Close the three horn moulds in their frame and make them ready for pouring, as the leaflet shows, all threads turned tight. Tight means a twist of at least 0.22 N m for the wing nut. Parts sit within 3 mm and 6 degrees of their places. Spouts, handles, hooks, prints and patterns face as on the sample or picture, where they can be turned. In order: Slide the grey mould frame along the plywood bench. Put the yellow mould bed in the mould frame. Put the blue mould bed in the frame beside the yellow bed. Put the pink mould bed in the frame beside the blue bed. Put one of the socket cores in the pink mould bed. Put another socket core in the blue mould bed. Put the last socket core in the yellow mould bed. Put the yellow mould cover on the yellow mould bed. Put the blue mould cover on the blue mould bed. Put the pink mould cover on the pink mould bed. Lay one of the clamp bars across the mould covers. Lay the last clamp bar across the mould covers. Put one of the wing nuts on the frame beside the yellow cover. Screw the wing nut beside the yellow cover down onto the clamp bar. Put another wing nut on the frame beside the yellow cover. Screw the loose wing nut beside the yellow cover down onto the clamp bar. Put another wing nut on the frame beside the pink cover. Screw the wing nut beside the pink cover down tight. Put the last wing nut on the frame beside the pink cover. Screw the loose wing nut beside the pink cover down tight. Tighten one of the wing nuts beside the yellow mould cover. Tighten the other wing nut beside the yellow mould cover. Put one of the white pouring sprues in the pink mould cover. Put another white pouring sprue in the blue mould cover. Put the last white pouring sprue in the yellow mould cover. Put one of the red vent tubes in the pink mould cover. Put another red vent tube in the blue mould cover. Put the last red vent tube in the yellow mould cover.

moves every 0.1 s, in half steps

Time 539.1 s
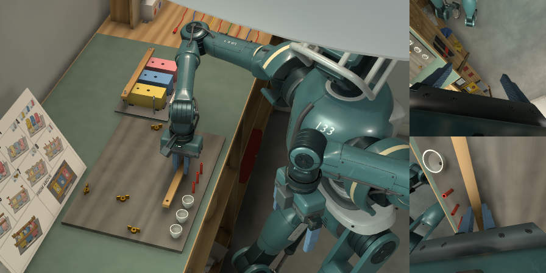C541 R496820584500600501403500526019e506755658 L555748467500600500543500410110e627699446

R484476611
R481480612
R481482612500500500500
R483482614
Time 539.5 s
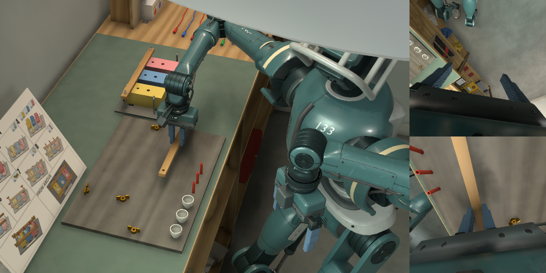C541 R492815608500600500403500526019e526750675 L555748467500600500543500410110e627699446

R483482614
R481482612e579488535
R481482612e571496526
R483482614
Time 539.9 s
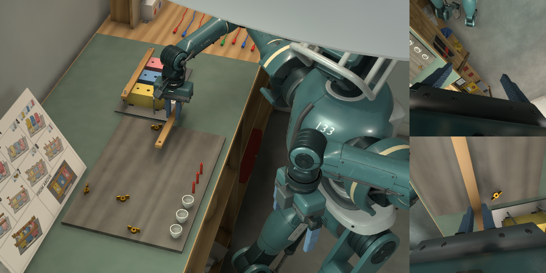C541 R488811633500600500403500526019e544747683 L555748467500600500543500410110e627699446

R481482614500498500500
R481482614
R481480612
R483482613e526500505
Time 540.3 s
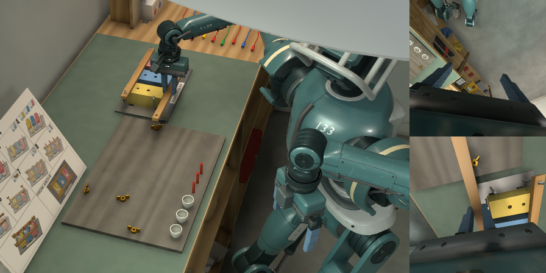C541 R484807658500600499403500525019e554746685 L555748467500600500543500410110e627699446

R483484613e514508503
R483486608
R486496584
R490506556
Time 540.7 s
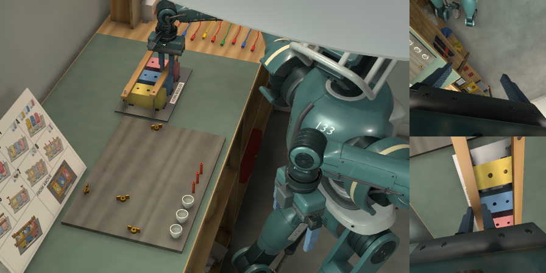C541 R481804681500600499403501525019e556746685 L555748467500600500543500410110e627699446

R493512527
R497514508
R500508500502500501500
hold
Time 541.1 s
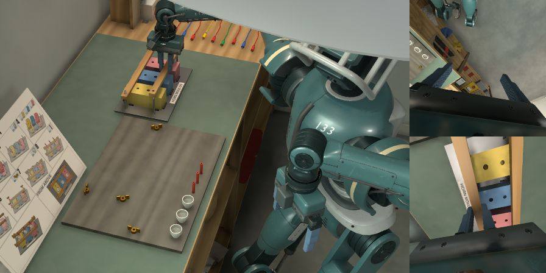C541 R480807684500600500403500525019e555746685 L555748467500600500543500410110e627699446

hold
hold
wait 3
R500504500500498500500
R500506500
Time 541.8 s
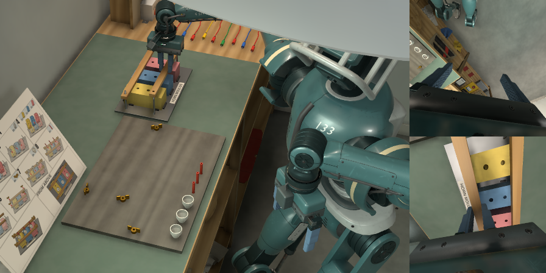C541 R480807684500600500403500525019e555746685 L555748467500600500543500410110e627699446

R500506500
R500506500
hold
R500502500
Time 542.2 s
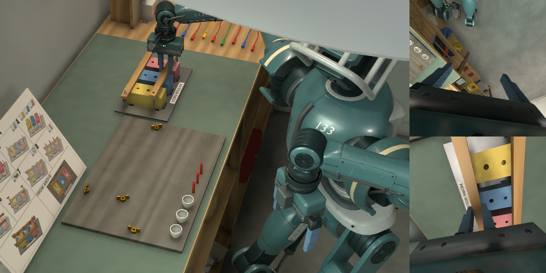C541 R480808684500600500403500524019e555746685 L555748467500600500543500410110e627699446

R500502500
hold
R500502500
hold
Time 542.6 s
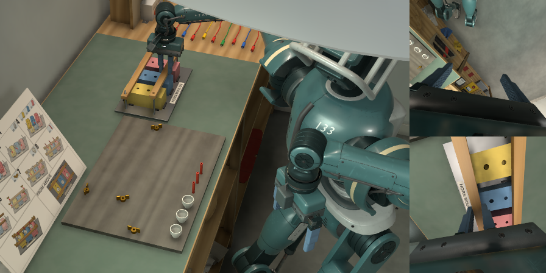C541 R480809684500600500403500524019e555746685 L555748467500600500543500410110e627699446

R500504500
R500506500
hold
hold
hold
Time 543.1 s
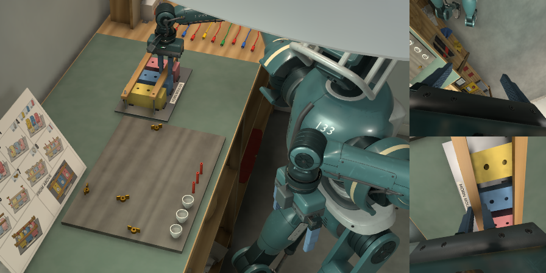C541 R480810684500600500403500524019e555746685 L555748467500600500543500410110e627699446

R501504498
R501510498
R502516501
R502520501
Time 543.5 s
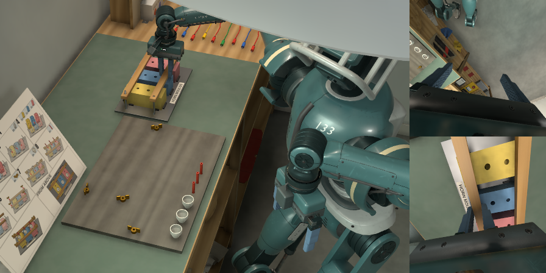C541 R480812684500600500403500524019e555746685 L555748467500600500543500410110e627699446

R500518500
R500514500
hold
hold
hold
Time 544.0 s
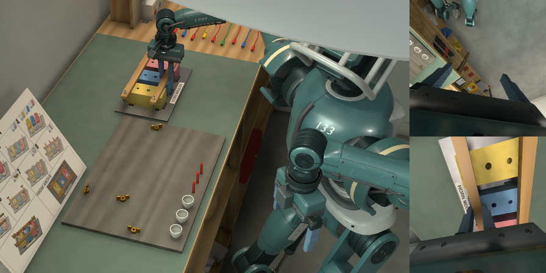C541 R480815684500600500403500524019e554746685 L555748467500600500543500410110e627699446

R500502500500500500510
R500502500500500500508
hold
hold
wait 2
